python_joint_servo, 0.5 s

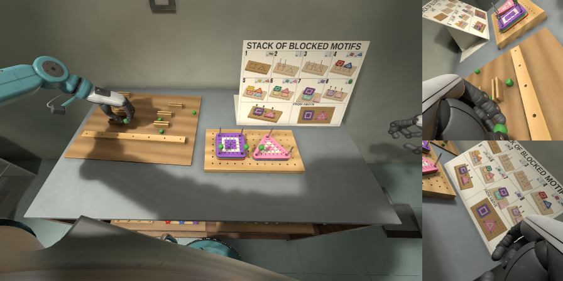R joints 79 71 -76 70 123 -56 -60, 556 -452 122, 8 9 -99, 71 69 12, 9, tips 18 30 107, 18 64 107, 7 43 74. L joints 69 79 -73 88 118 -55 -63, 474 421 77, 0 0 -100, -53 84 0, 8, tips 15 -35 124, 24 -59 126, 6 -58 125. Torso joints 257. Base. Head 14 55. Camera 158 18 520, 56 14 -82, 24 -97 0
right.servo_j([1.385, 1.236, -1.319, 1.218, 2.146, -0.972, -1.042])
right.gripper.move(0.009)
right.move_thumb(0.018, 0.030, 0.107)
right.move_index(0.018, 0.064, 0.107)
right.move_middle(0.007, 0.043, 0.074)
left.servo_j([1.208, 1.372, -1.273, 1.532, 2.060, -0.966, -1.097])
left.gripper.move(0.008)
left.move_thumb(0.015, -0.035, 0.124)
left.move_index(0.024, -0.059, 0.126)
left.move_middle(0.006, -0.058, 0.125)
torso.move(0.257)
base.move(0.000, 0.000, 0.000)
head.move(0.244, 0.960)

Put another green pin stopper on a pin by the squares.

right.move_thumb(0.018, 0.029, 0.107)
right.move_middle(0.007, 0.044, 0.073)
left.servo_j([1.329, 1.258, -1.320, 1.822, 1.759, -0.898, -0.587])
left.gripper.move(0.000)
left.move_thumb(0.016, -0.043, 0.122)
left.move_index(0.023, -0.053, 0.125)
left.move_middle(0.006, -0.055, 0.124)
head.move(0.243, 0.960)
